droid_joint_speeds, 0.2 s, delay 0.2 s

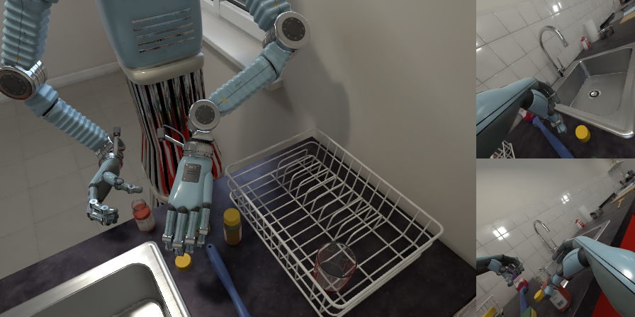R joints -14 35 -62 74 78 81 44, 273 -243 88, 81 57 -12, 58 -80 17, 77, tips 16 43 128, 25 136 127, 7 136 127, -11 136 123, -28 139 106. L joints 48 19 -82 88 1 -43 74, 461 -163 134, 2 -12 -99, -80 59 -9, 60, tips 16 -51 128, 25 -127 128, 7 -128 128, -11 -128 123, -28 -130 106. Torso joints 680. Camera 842 -241 706, -62 36 -70, 52 85 -2

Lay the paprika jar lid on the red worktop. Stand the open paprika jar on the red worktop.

[-0.19, 0.41, -0.02, 0.67, 0.08, 0.06, -0.25, 0.29, 0.000, 0.000, 0.000, 0.000, 0.000, 0.000, 0.000, 0.000, 0.000, 0.000, 0.000, 0.000, 0.000, 0.000, 0.000, 0.00, 0.00, 0.00, 0.00, 0.01, 0.00, 0.00, 0.44, 0.000, 0.000, 0.000, 0.000, 0.000, 0.000, 0.000, 0.000, 0.000, 0.000, 0.000, 0.000, 0.000, 0.000, 0.000, 0.001]
